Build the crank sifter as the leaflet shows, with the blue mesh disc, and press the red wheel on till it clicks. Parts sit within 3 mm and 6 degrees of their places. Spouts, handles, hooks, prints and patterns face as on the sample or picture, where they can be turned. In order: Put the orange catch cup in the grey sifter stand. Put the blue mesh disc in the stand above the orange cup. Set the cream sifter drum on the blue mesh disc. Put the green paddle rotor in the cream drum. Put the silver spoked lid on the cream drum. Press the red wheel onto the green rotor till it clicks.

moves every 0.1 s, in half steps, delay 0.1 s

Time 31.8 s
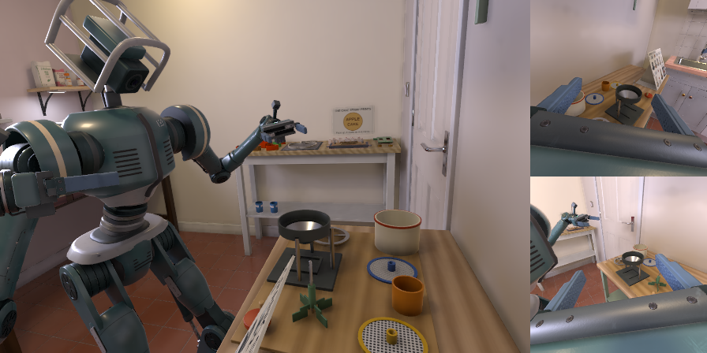C515 R432531381579510561562482423110e363591370 L519534496526507404404512474110e447576565

hold
R500496500 L500496500
R500484500e500484500 L500484500e500484500
R500468500e501466502 L500468500e500466500
R500454500e501456497 L500454500e501456502
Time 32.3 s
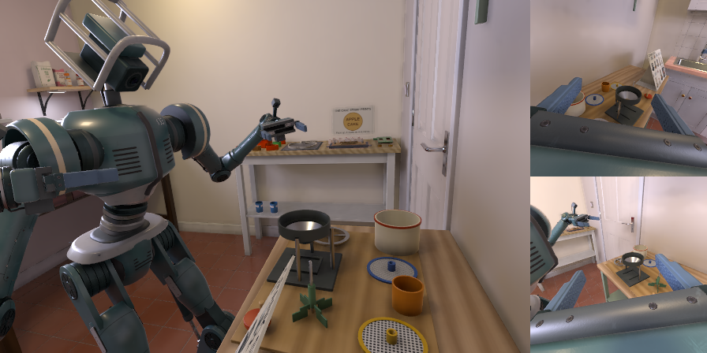C515 R432528381579510561562482423110e363590370 L519531496526506404404512474110e447574565

R500450500e501452491 L500450500e505454503
R500452500e501454491 L500452500e504456501
R500458500e499458498 L500458500e500460500
R500460500e501460502 L500460500e500460500
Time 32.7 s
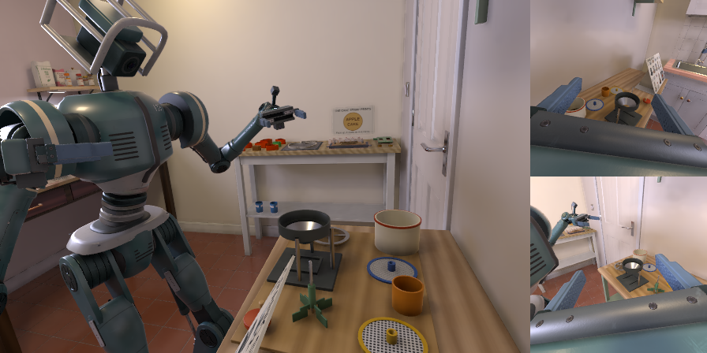C515 R432517381579510561562482423110e363580368 L519521496526507404404512475110e448564565

R500460500e501460502 L500460500e498460501
R500462500e499460503 L500462500e497460499
R500462500e499462504 L500462500e497462499
R500470500e499466511 L500470500e494464495
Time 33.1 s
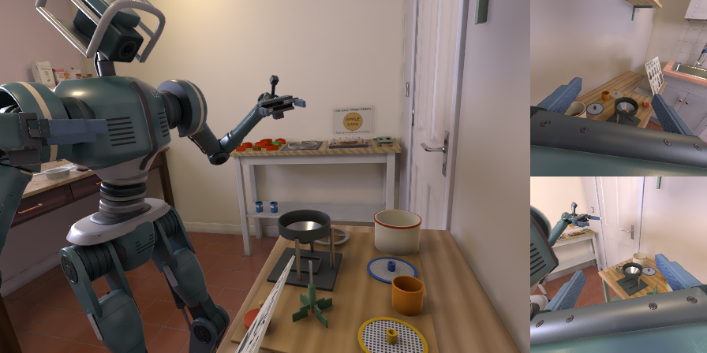C515 R432509381579510561562482423110e363571369 L519512496526507404404512474110e448555565

R500484500e498478513 L500484500e492478496
hold
hold
hold
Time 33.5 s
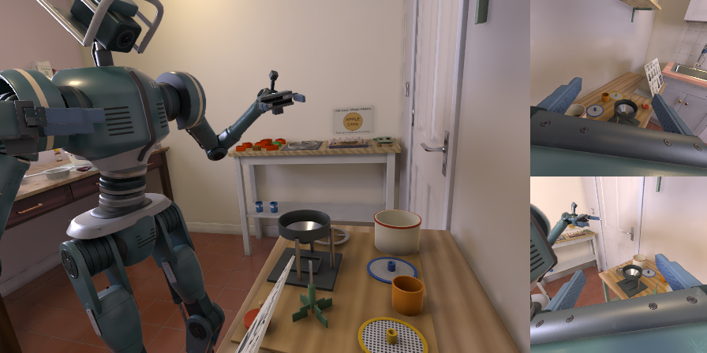C515 R432506381579510561561482423110e363566371 L519509496526507404404512474110e447550565

hold
hold
B501502502
B502506505
B504511510
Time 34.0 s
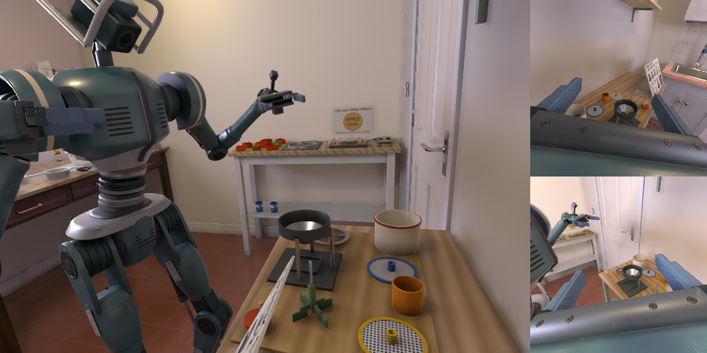C515 R433506381579510561562482423110e363566371 L519509496527507404404512474110e447551565

B506516516
B508521520
B509526524
B510529528
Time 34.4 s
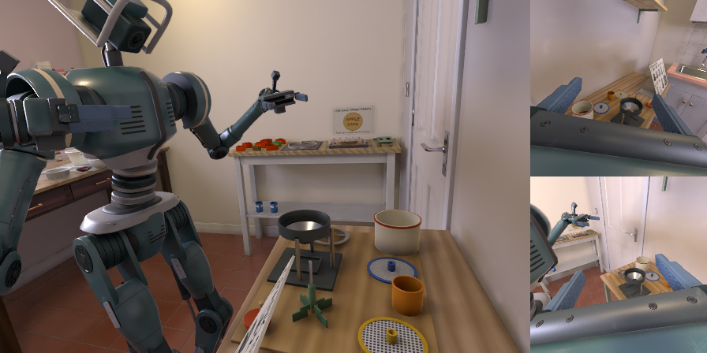C515 R442506387576510564565482426110e373566374 L523509506531507405405512470110e448551571

B511532531
B512534532
B513536534
B513537535
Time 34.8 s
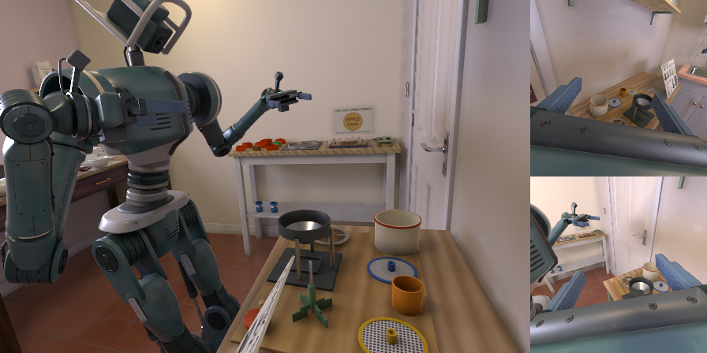C515 R459506401570510571571482432110e392566381 L530509527539507408408512462110e449551585

B513537535
B512536534
B512534533
B511532530
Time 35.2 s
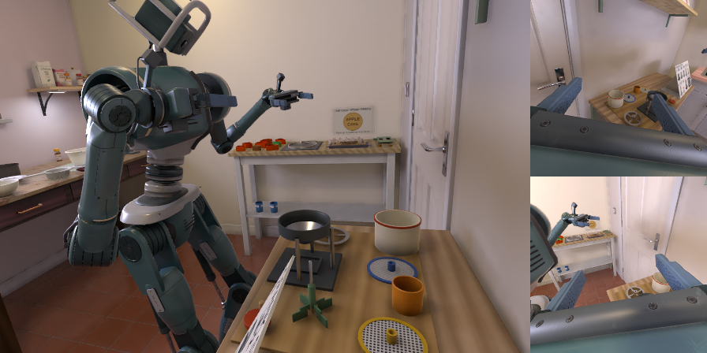C515 R479506419562510578578482440110e413566393 L535509552549507413413512452110e449551601

B510529527
B509525524
B508521521
B506517516
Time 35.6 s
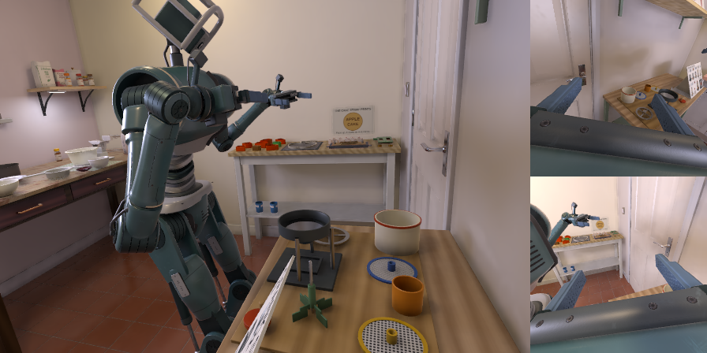C515 R493506436555510583583482447110e430566403 L538509572556506417417512445110e447551614

B504512511
B503506506
hold
hold
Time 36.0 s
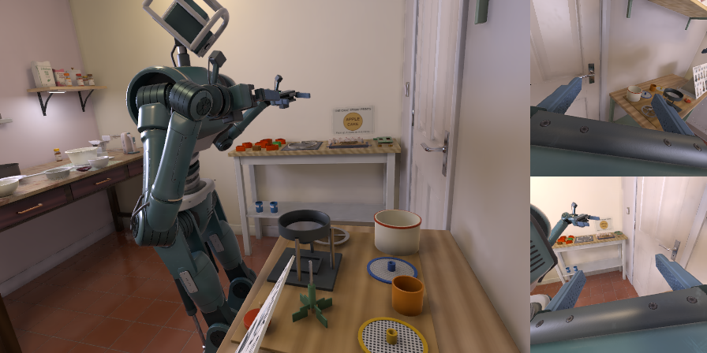C515 R498506443552511585585482450110e437566408 L538509581559506420420512442110e446551620

hold
hold
hold
hold
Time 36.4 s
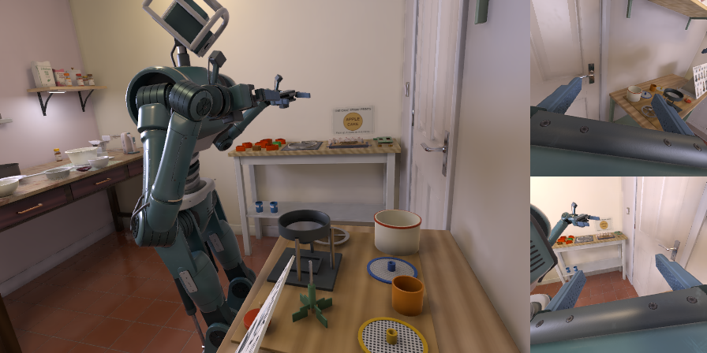C515 R498506443552510585585482450110e437566408 L538509581559506420420512442110e446551620

hold
E499500
E485501
E458502
E424503
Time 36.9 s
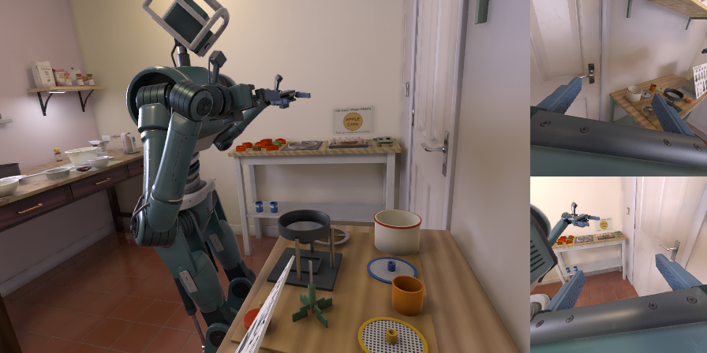C515 R498506443552510585585482450110e437566408 L538509581559507420420512442110e446551620

E392505
E371506
E363506
E371506
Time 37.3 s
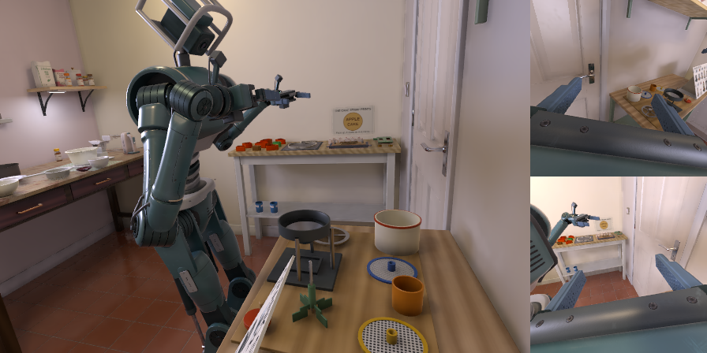C515 R498506443552510585585482450110e437566408 L538509581559507420420512442110e446551620

E393505
E426503
hold
hold
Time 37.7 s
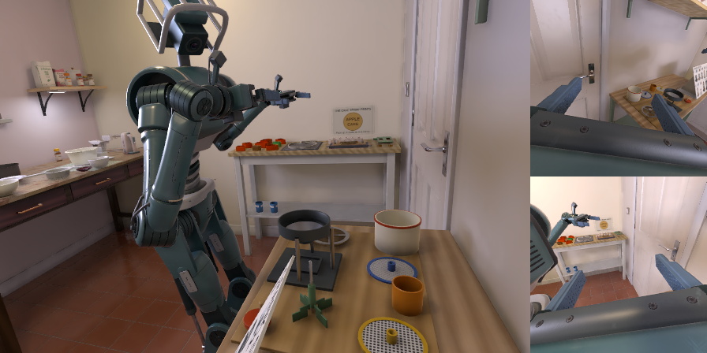C515 R498506443552510585585482450110e437566408 L538509581559507420420512442110e446551620

hold
hold
hold
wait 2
R510512490500502500470
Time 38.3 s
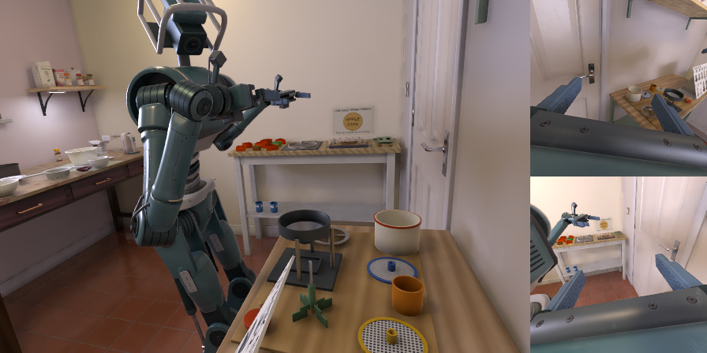C515 R498506443552510585585482450110e437566408 L538509581559507420420512442110e446551620

R521526476499504502500
R535544462499504504500
R547558450499506504500
R552566444499510504500
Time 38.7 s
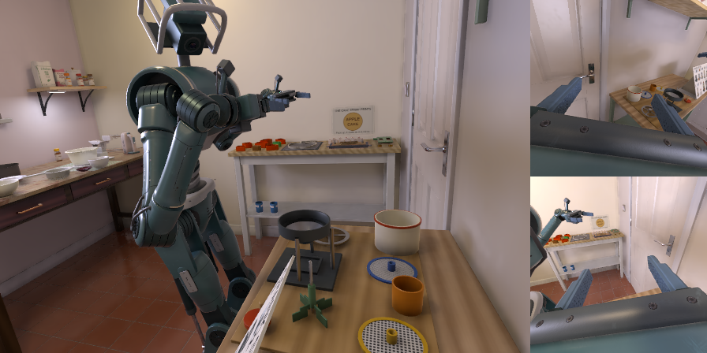C515 R504513436554512584584483448083e436567410 L538509581559507420420512442110e446550620

R554568441498512506500
R558568439498512506500
R561566438497512508500
R561566438497512508500
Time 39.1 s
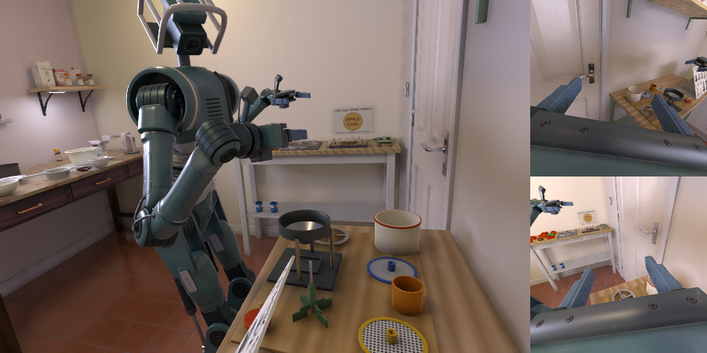C515 R516528424560514579580486442080e435568412 L538509581559507420420512442110e446550620

R561564438498514509500
R561564438498516509500
R564562438498516509500
R564562438497516510500e533492490
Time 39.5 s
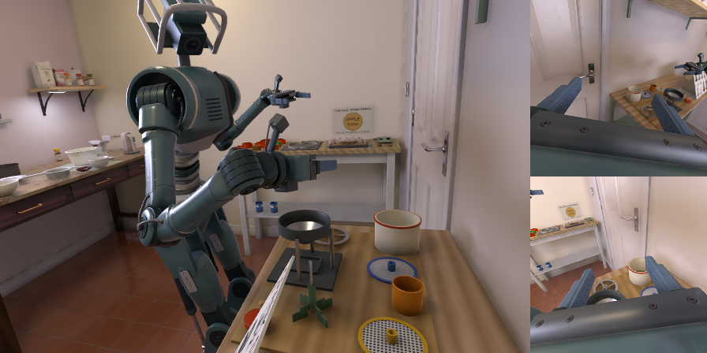C515 R529542410566519573575490435080e439567410 L538509581559507420420512442110e446550620

R562562437497518510500
R561566438497518510500
R560570440497520510500
R556574442496520512500
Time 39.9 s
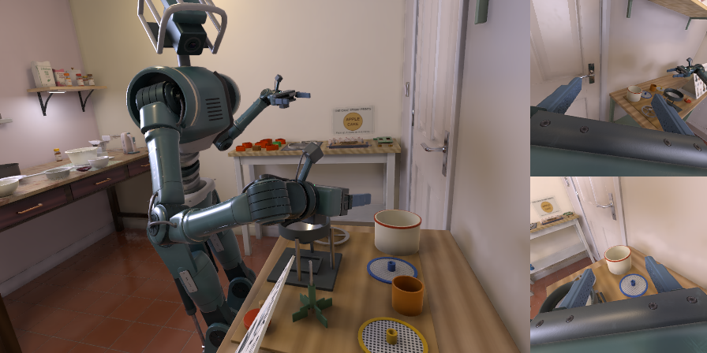C515 R542557397572526564567495426080e446565407 L538509581559507420420512442110e446550620

R550578445496520512500
R546582447496522512500
R544586451496522512500e532496505
R537586456496522512500e532496507
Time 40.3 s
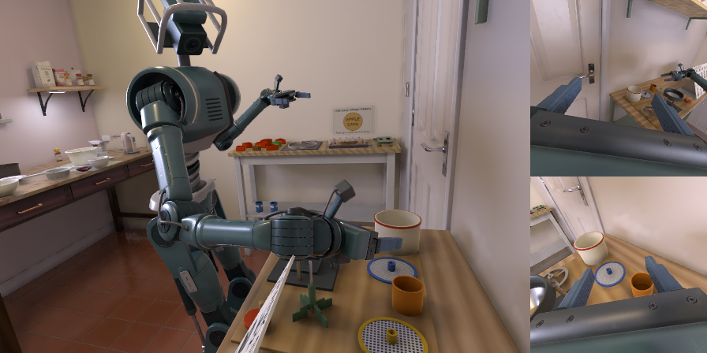C515 R553574385578534552556498417080e452562405 L538509581559507420420512442110e446550620

R531580461497520510500e529494505
R522562472498516509500
R514542483498510506500
R507520491498506503500
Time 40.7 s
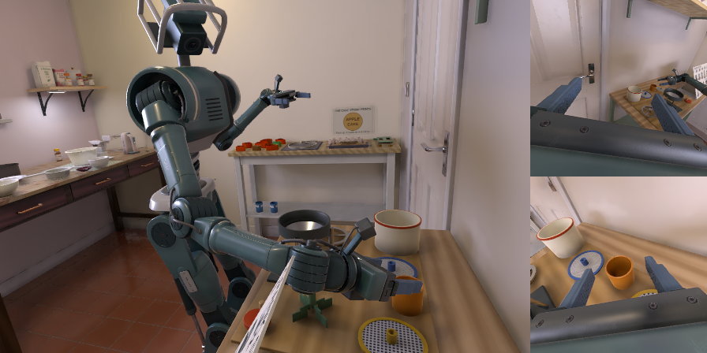C515 R558590378581541542545500411080e459561406 L538509581559507420420512442110e446550620

hold
hold
hold
R503512505
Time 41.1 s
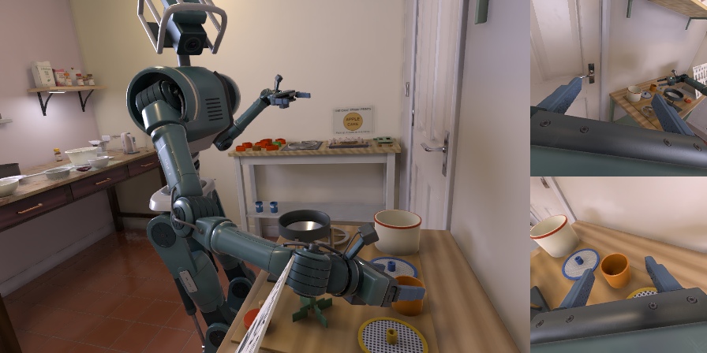C515 R559591378582542540544500410080e460561406 L538509581559507420420512442110e446550620

R507526511
R514536518503498500500
R520540520
R524536519
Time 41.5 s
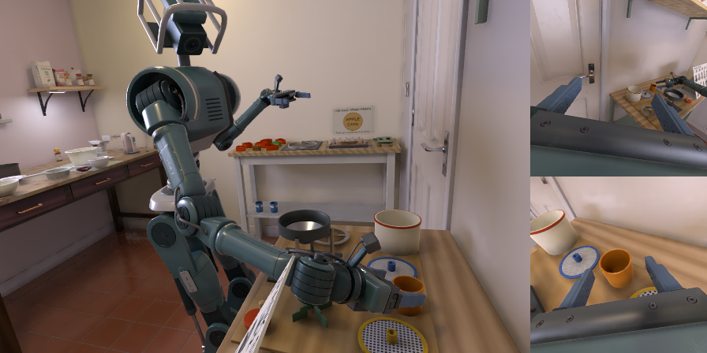C515 R561597381581541541545501411080e462561408 L538509581559507420420512442110e446550620

R523528516
R523520513
R521516509
R512508504
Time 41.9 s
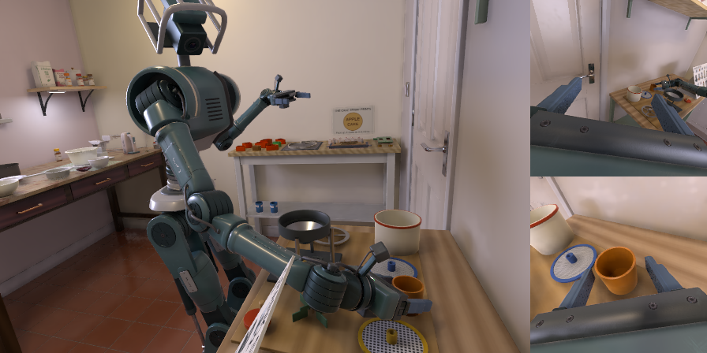C515 R566603384581541541545501411080e467559409 L538509581559507420420512442110e446550620

R504502501
hold
R500500500500500500473
hold
hold
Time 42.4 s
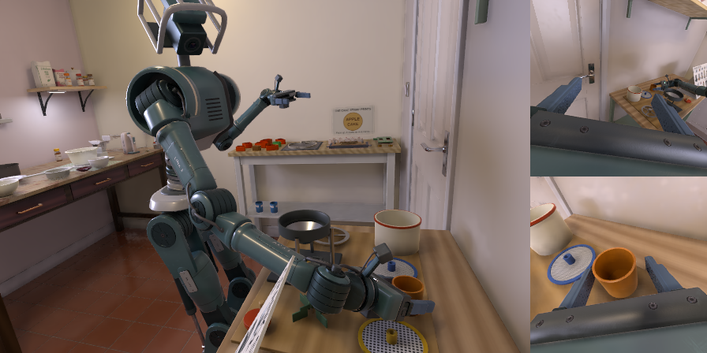C515 R567604384581541541545501411077e469558409 L538509581559507420420512442110e446550620

hold
hold
hold
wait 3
Re490498490
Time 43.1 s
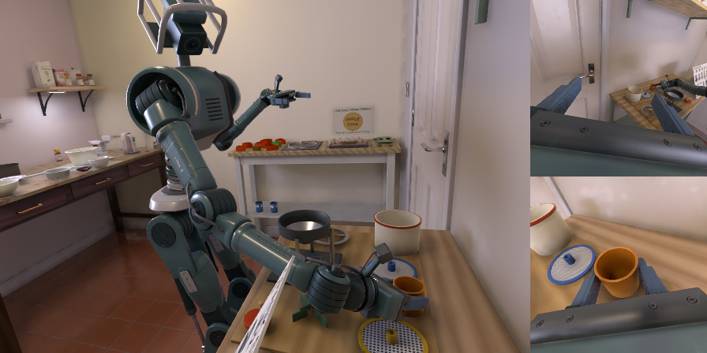C515 R567604384581541541545501411056e469558409 L538509581559507420420512442110e446550620

Re483496479
R499500502e483492476
Re486490479
Re487488477
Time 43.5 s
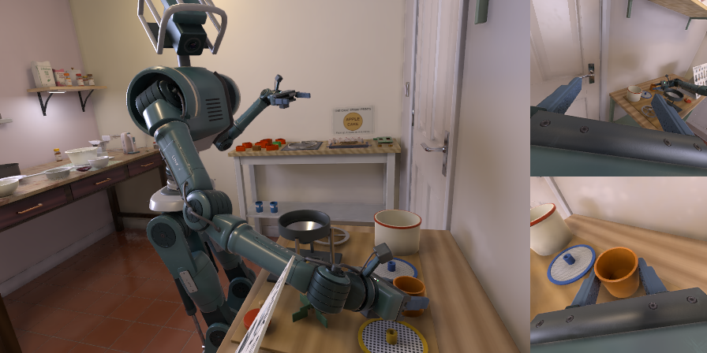C515 R567604384581541541545501411056e467558406 L538509581559507420419512442110e446551620

Re490488477
R500494500e488490480
R497480500e476494481
R489460501500502500500e458500479
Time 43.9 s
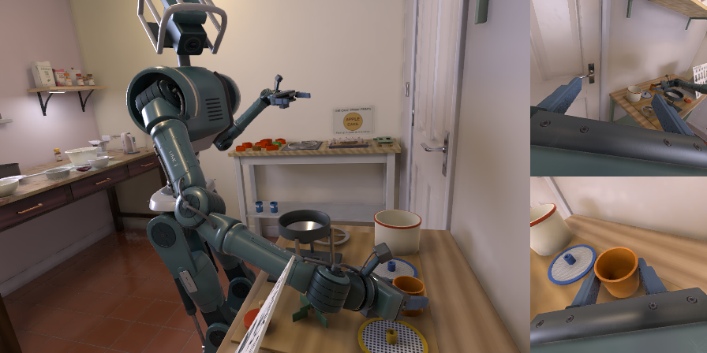C515 R567603384581541541545501410056e464555401 L538509581559507420419512442110e446551620

R470438502500504500500
R454422504500506500500
R441420507501508498500
R434420509501510498500
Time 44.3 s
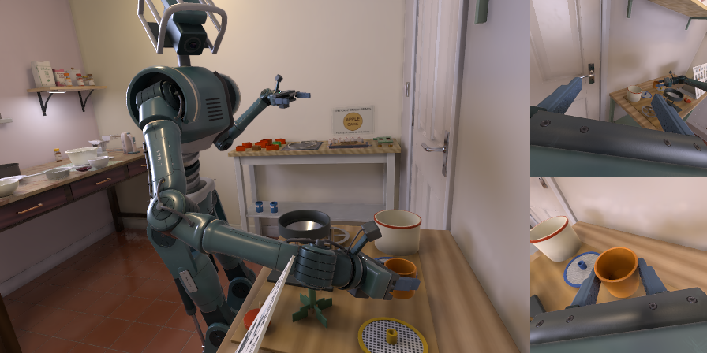C515 R561591384583542538542500409056e449554395 L538509581559507420419512442110e446550620

R427426512501510498500
R422432515501510498500
R416444516501510498500e398454484
R412454518501510498500e399468505
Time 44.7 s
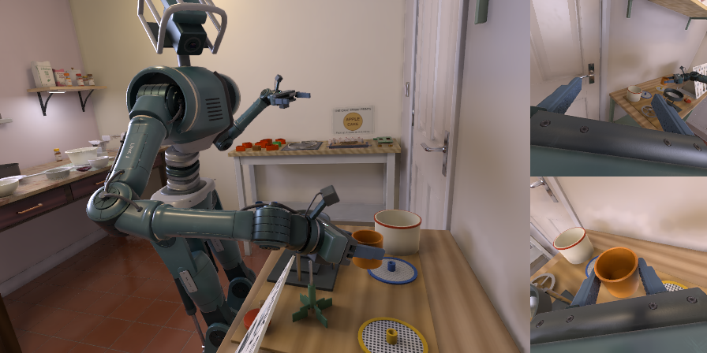C515 R546575386586542531534500406056e426545387 L538509581559507419419512442110e446550620

R407466518500510500500e397478524
R404478522500512500500
R405496527501514498500
R407512531501516498500
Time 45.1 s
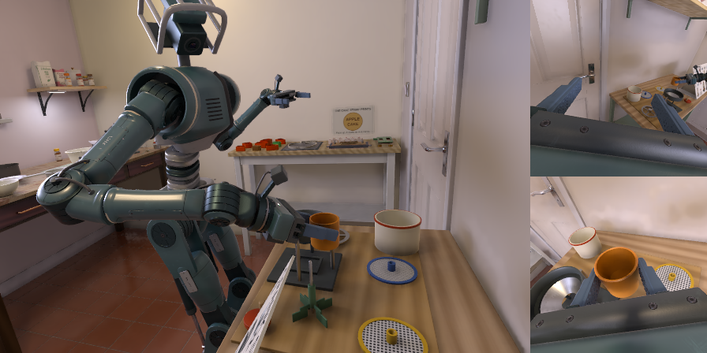C515 R526568391588542524526501403056e404539390 L538509581559506420419512442110e446550620

R413530536500516500500
R422544541500516500500e425522599
R435556548500516500500e441534611
R447564555500516500500e455526602
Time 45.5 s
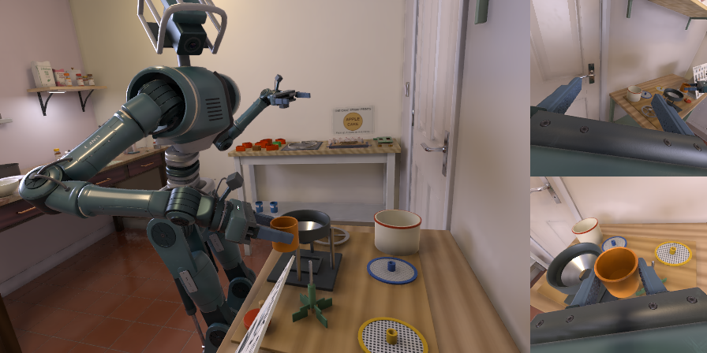C515 R507573399590541513514501401056e385540408 L538509581559507420420512442110e446550620

R462564562500516500500e469522595
R474564569500516500500e481530605
R489560575500516500500e498542623
R502556578500516500500e512544631
